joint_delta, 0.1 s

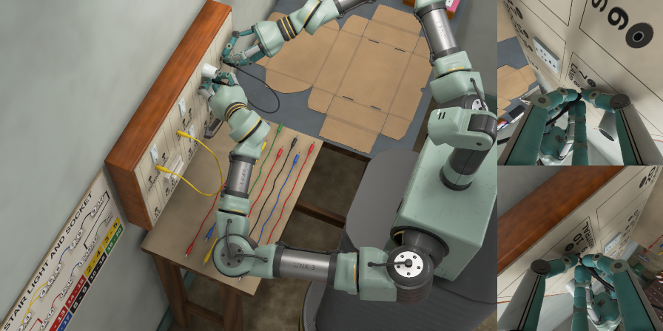R joints 124 51 -131 105 77 -5 -78, 640 -177 355, 70 62 -35, -71 61 -35, 8, tips 0 -13 146, 11 6 145, -8 5 144. L joints 79 18 -65 100 60 -67 -52, 640 -89 354, 69 -62 -37, 72 61 33, 10, tips 0 13 146, 12 -7 146, -11 -6 145. Torso joints 367. Base. Camera 155 766 1660, 20 -45 -87, -91 -41 0

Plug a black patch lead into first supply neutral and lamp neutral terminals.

R498499502498499499501507t500497500i503502500m497502500 L500499500497499501498506t500504501i501499500m497498500 B500500500
